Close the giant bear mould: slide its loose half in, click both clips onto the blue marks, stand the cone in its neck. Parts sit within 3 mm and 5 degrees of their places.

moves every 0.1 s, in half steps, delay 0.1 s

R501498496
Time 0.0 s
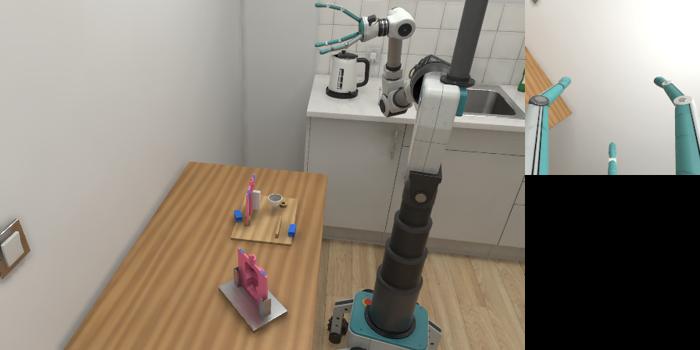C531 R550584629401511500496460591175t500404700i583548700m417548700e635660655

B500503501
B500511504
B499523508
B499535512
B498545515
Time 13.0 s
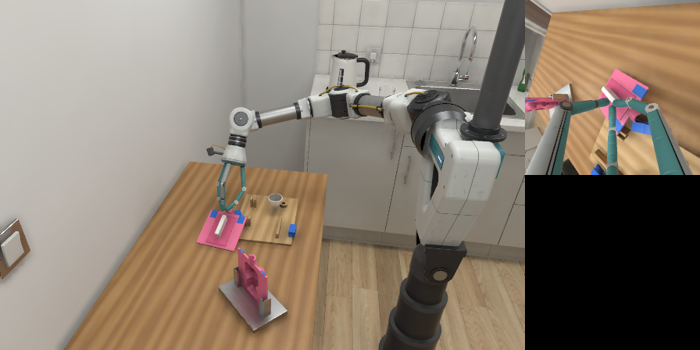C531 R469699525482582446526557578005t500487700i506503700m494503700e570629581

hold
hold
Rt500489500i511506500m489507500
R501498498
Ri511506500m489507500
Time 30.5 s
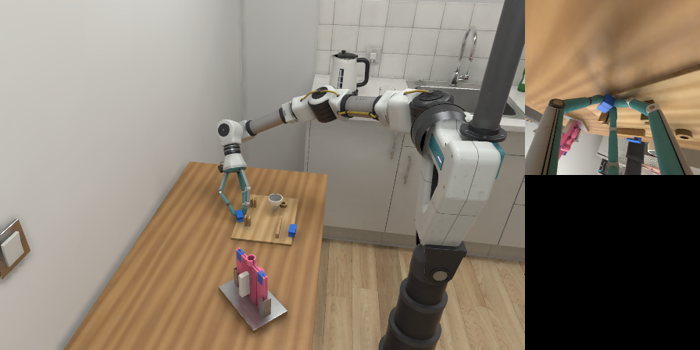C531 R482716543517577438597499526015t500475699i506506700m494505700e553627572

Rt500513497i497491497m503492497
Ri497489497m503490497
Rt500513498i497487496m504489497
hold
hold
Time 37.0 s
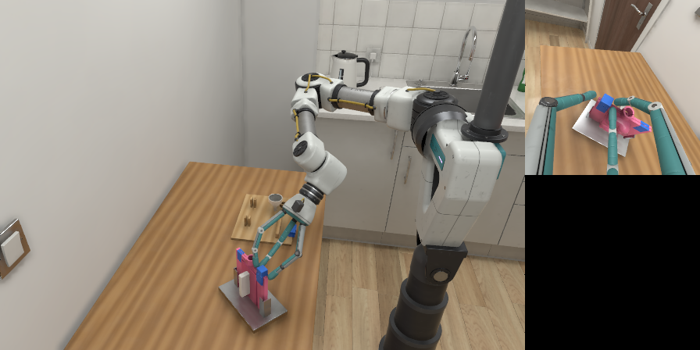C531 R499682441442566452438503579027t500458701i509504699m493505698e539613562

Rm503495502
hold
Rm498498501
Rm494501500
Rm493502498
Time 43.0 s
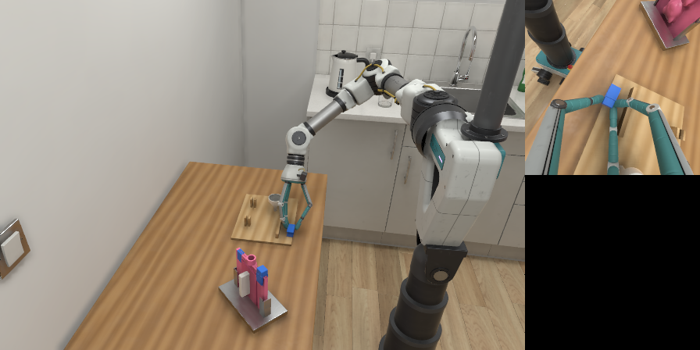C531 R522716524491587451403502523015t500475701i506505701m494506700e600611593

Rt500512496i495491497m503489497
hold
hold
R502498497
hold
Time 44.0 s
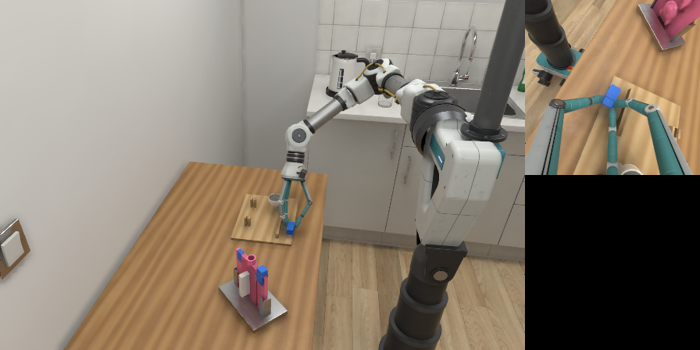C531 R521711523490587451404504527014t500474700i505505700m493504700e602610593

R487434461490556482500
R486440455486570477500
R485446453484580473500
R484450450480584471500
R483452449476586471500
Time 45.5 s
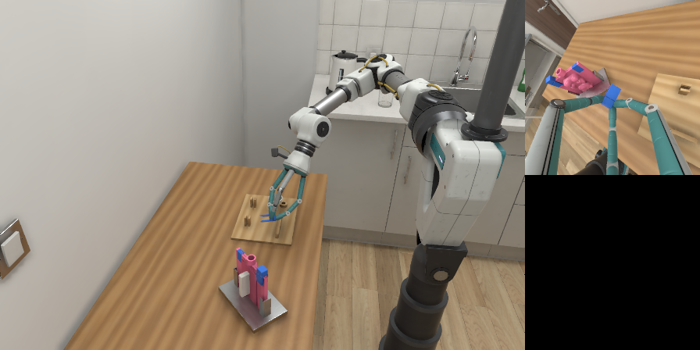C531 R508684495456574449533566567014t500474700i505505700m493504700e599606593

R480468442451576469500
R479470439447574468500
R479472439444572469500
R479474439444570469500
R479474439441568470500
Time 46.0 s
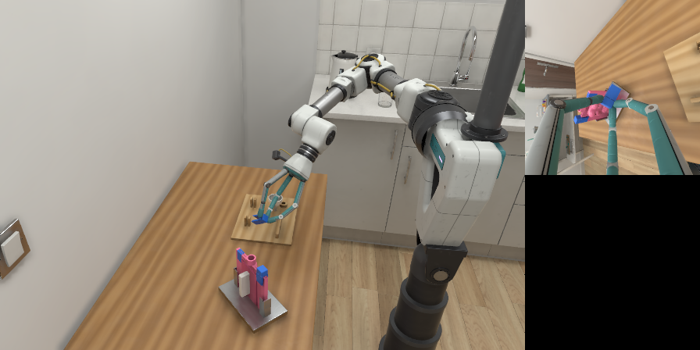C531 R502678483444565449571569511014t500474700i505505700m493504700e590606592

R478474438441568470500
R476476437438566470500
R476478437436564471500e450534482
R476480437434564470500e451548481
R476482437431562470500e452552479
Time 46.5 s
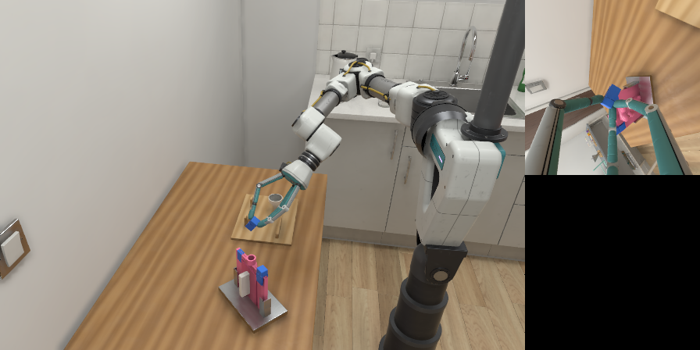C531 R497674473435557450576550458014t500474700i505505700m493504700e578612588

R477486436431558470500
R474490433433552474500
R473494431438546478500
R474504433451536483500e463596458
R476510440465526487500e474594460
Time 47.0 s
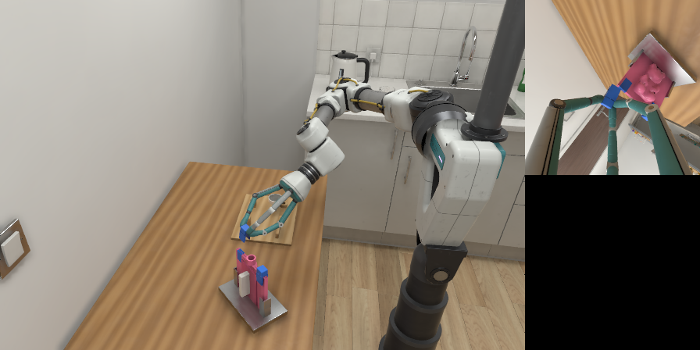C531 R491672460427548451561511421014t500474700i505505700m493504700e567627581

R484512459e488570471
R492506476490508496500
hold
hold
hold
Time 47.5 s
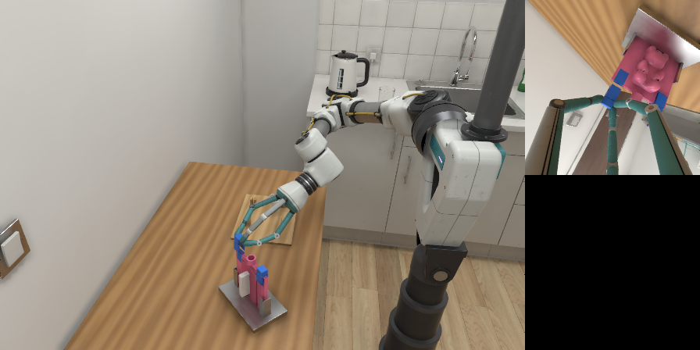C531 R489674455426547452555502417014t500474700i505505700m493504700e564636576

hold
hold
hold
R503500499
hold
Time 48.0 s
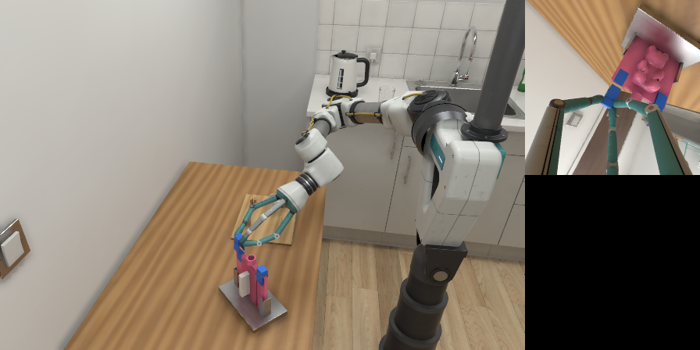C531 R489674455426546452555502417014t500474700i505505700m493504700e565636576

hold
hold
hold
R503504499501494498500
R502508504501492498500
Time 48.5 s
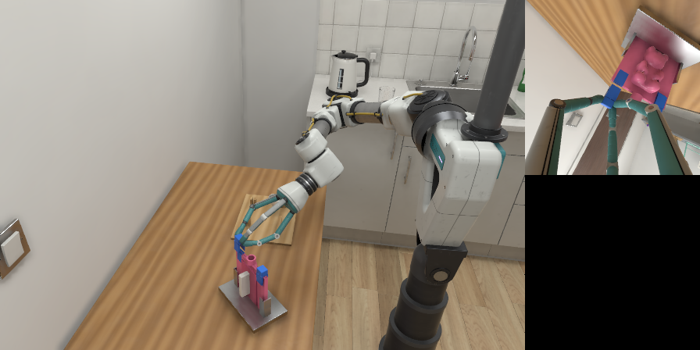C531 R489674455426547451556502417014t500474700i505505700m493504700e565636577

R502516504501490498500
R503522502501492498500
R503528499
R504530498
R506528494e519526500
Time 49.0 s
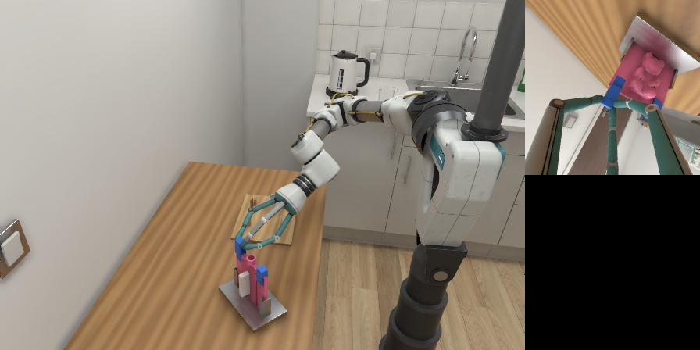C531 R489679456429548448560502420014t500474700i505504700m493504700e567636578

R505524492e518530497
R505514492
hold
hold
hold
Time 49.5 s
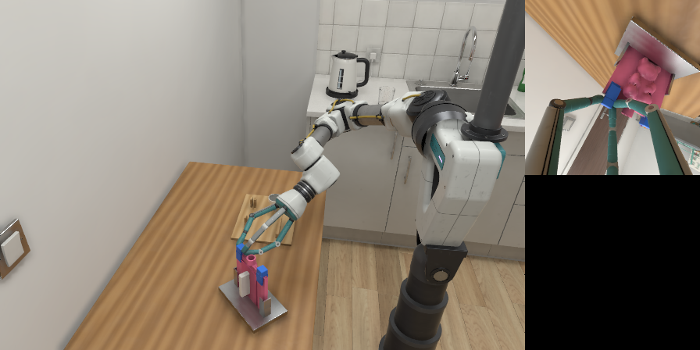C531 R490682455429548448560502420014t500474700i505504700m493504700e569640577

hold
Rt500489500i500500501m499500499
Ri499500500m498501499
Rt500489500i500501500
Rt500490499i501501499
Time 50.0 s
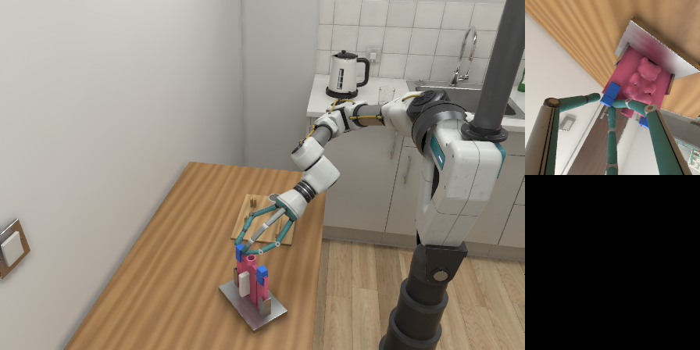C531 R490682455429548448560502420022t500463700i504504700m492505699e569640577

Rt500497499i502500499m501500500
Rt500501500i502500500
Ri502500500
Rt500502500
Rt500501500i502500500m500500501
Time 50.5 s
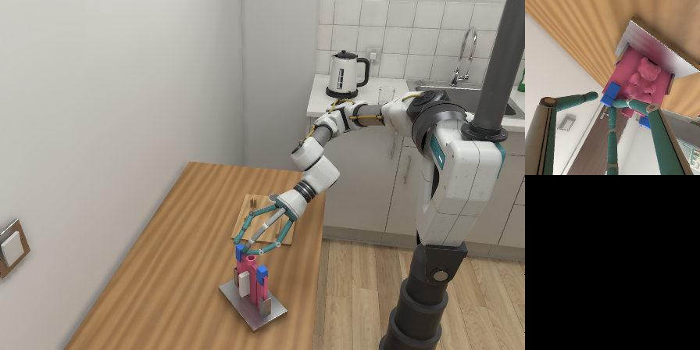C531 R490682455429548448560502420024t500461700i506505699m492505699e569640577

hold
Ri503499500
Ri503499501
Ri504500501
hold
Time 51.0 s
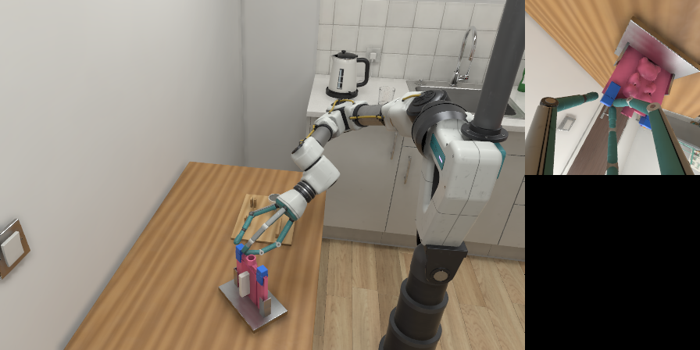C531 R490682455429548448560502420024t500462699i507504699m492505700e569640577

R503496499t500503500i498499500m503498500
R511482502t500505500i496498500m505497500
R520466506t500505500m505497500
R522458507500502496500t500505500i496498500
R517462504505502489500t500505500m503499499
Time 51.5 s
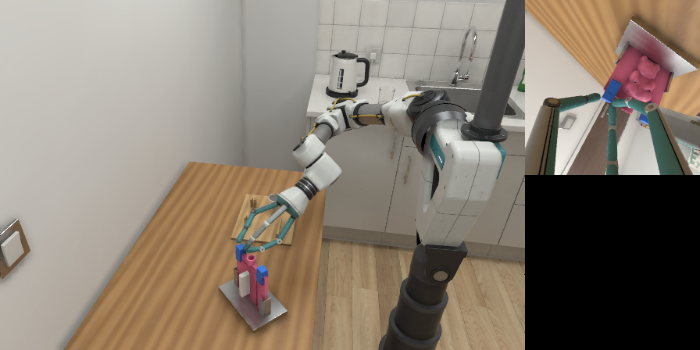C531 R492678457429548448560502420016t500468700i506502700m495502701e570638579

R507470500507504478500t500505500
R498476496509506470500t500505500
R493480496512510463500t500505500e437460476
R490482494514510459500t500505500
R488482493516512456500t500505500
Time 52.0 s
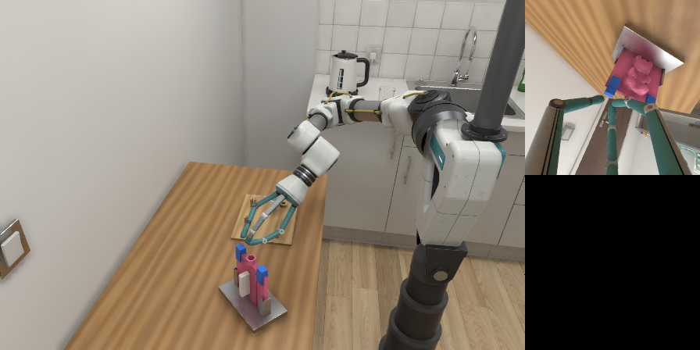C531 R492675457439566456555494416009t500477699i505502700m495502700e560632575

R486484491517512454500t500505500
R486484491517514454500t500505500
R486486491518514457500t500505500
R486486491518516457500t500505500
R485488490520516458500t500505500
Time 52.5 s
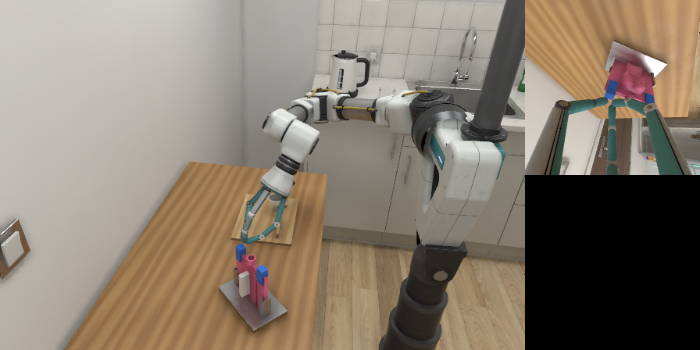C531 R490674457459586470544489411004t500486699i505502700m495502700e544626564

R485490490521516459500t500505500
R483492489521516459500t500505500e435466430
R482494491523518460500t500505500
R482496491523518460500t500505500
R484498492525518461500t500505500
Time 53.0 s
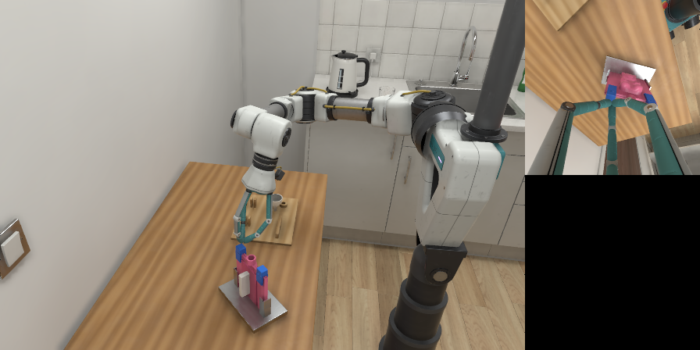C531 R487674457482598487530493405000t500493700i505502700m495502701e531620550

R485500490522516465500t500502500m504499499
R488502493521514471500t500505498i491496497m509495497
R493504493517512477500
R496504495511508486500t500505498
hold
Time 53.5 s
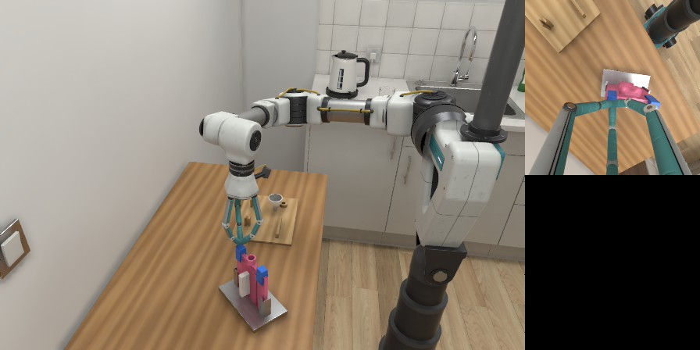C531 R486675457499600499522499402000t500494700i505502701m495502701e524617537

hold
hold
Ri493496496m507496496
hold
R501500498
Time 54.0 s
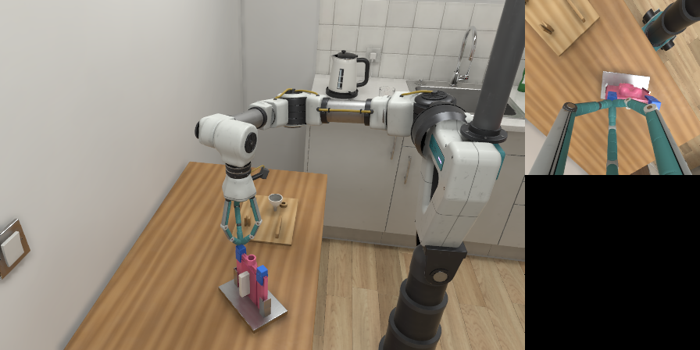C531 R486675457500600500521500402000t500494700i505502700m495502700e523617536

R501508498i493496497m507496497
R501516498
R501524498
R501526498
R501526498
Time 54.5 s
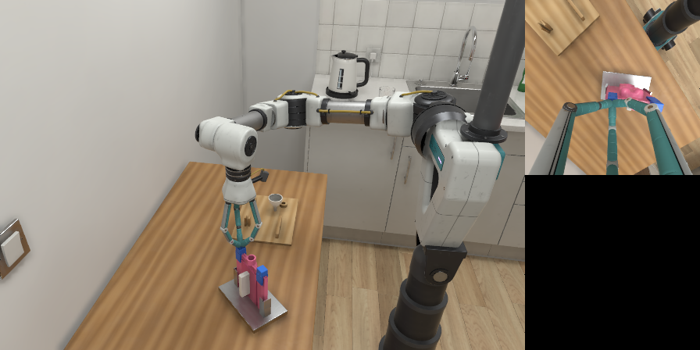C531 R486678457500600500521500402000t500494700i505502700m496502700e523618537

R504526498
R501534498t500514495i482490492m518490492
R501540498t500523490i470483484m530483484
R501540498t500527487i465480480m535480480
R501534498
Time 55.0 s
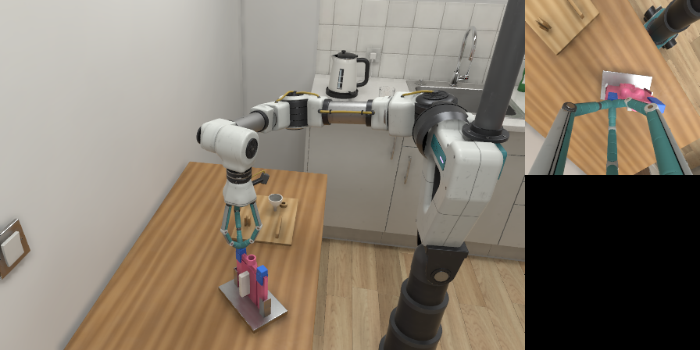C531 R486679457499600499521499402000t500495698i504501698m496501698e524619537

R503518499i465481481m535481481
R503498499
R504478498
R509460494
R519454477
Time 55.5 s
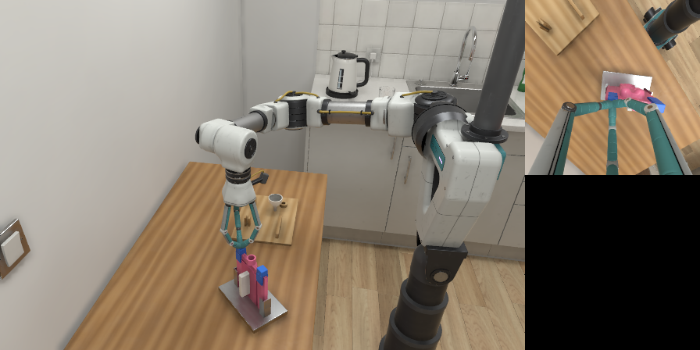C531 R486677457500600500521500402000t500495698i504501699m497502699e523618536

R533462459
R547478437
R556490419
R562496409
R562500414t500522491i469483483m531482483e481490448
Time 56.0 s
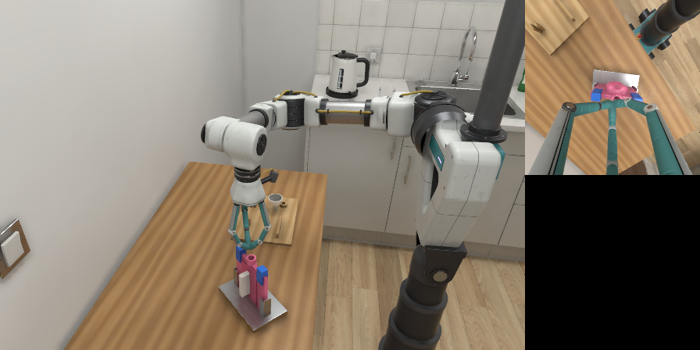C531 R495673444500600500521500402000t500495698i504501699m497502699e520616528

R548510436t500514495i479488490m520488490e488484464
R531518458t500505499i490494496m510494496e493486481
R516518479t500502500i495497498m505497498
Rt500503499
hold
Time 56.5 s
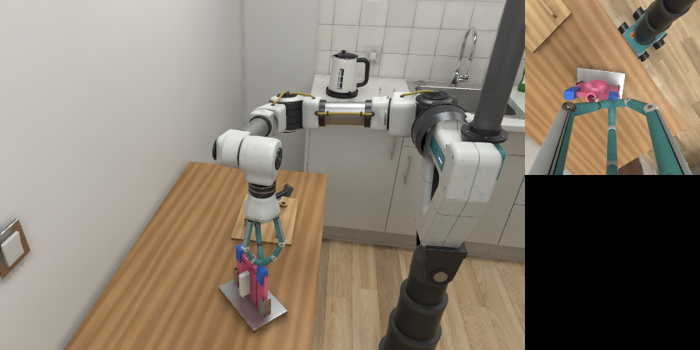C531 R500675437500600500521500402000t500493699i505501700m495502700e518614523

hold
hold
R504508498
R504518498
R504524498m505497497
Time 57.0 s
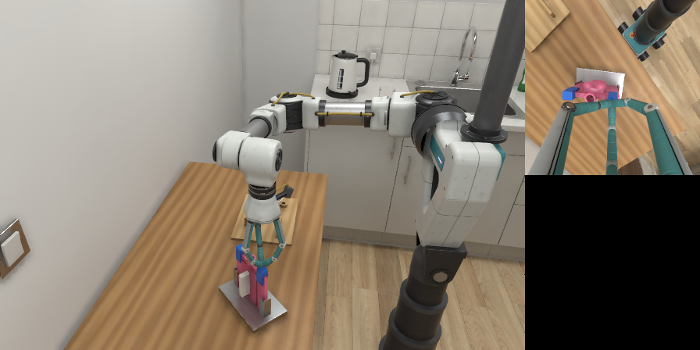C531 R500676437500600500521500402000t500493699i505501700m495502700e518615523

R502526497i495497497
R501524498
R501528498i495497498
R501534498t500513495i483490493m517490493
R501540498t500523490i471484485m529484485
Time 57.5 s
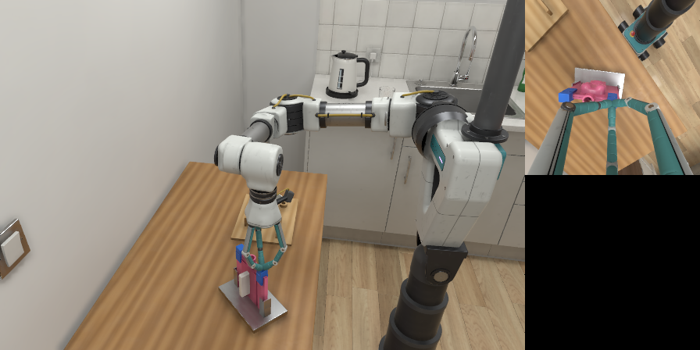C531 R501679437499600499521500402000t500493698i505501698m495501698e518616523

Rt500527488i466481481m534481481
R501534498
R501518498
R501498498t500526489i466482482m534481482
R501480498t500499502i499501502m501500502
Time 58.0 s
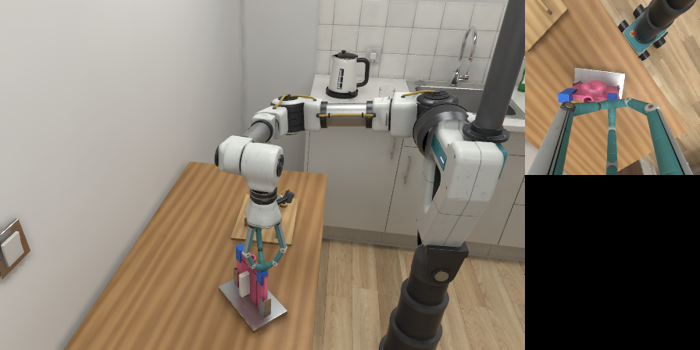C531 R500679437500600500521500402000t500494698i504501698m497501698e518616523

R501464498t500500502
R504464498t500502502i498500501m502500501
R504472498t500505500
R504486498t500511495i484492493m516491493
Rt500520491i474485487m526485487
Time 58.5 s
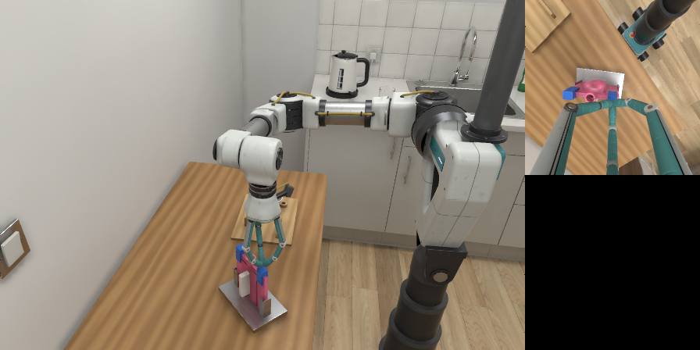C531 R500674437500600500521500402000t500495699i504502700m496503700e518614523

Rt500528486i463479478m536479478
hold
Rt500494500i499499498m501499498
Rt500490501i504502500m496502500
Rt500484504m496502499
